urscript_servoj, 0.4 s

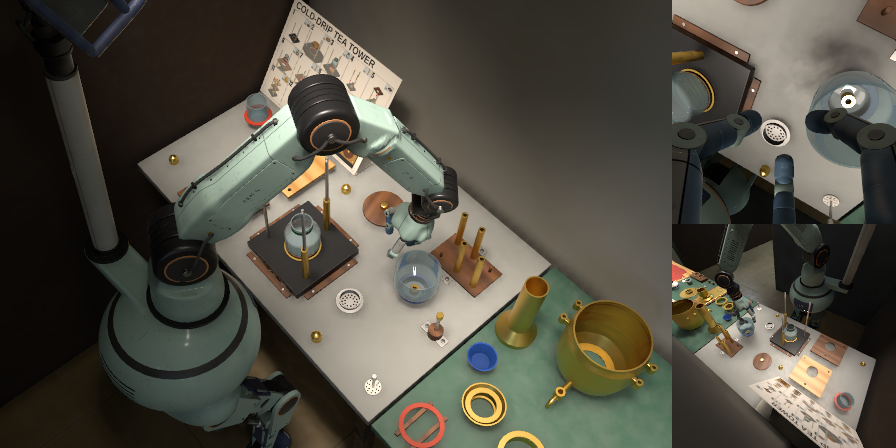R joints 30 36 104 20 49 55, 397 -187 889, -7 27 -96, -20 -95 -25, 43, tips 0 -30 146, 25 15 146, -26 15 147. Torso joints 290. Base. Camera -330 -695 2256, 40 39 -83, 70 -71 1
servoj([0.5312, 0.6200, 1.8067, 0.3470, 0.8505, 0.9647])
rq_move(178)
set_thumb([0.000, -0.030, 0.146])
set_index([0.025, 0.015, 0.146])
set_middle([-0.026, 0.015, 0.147])
set_torso([0.290])
set_base([0.000, 0.000, 0.0000])

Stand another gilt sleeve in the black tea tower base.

servoj([0.4719, 0.7546, 1.4679, 0.1471, 0.8699, 0.7503])
set_thumb([0.000, -0.029, 0.146])
set_index([0.025, 0.014, 0.146])
set_middle([-0.026, 0.015, 0.146])
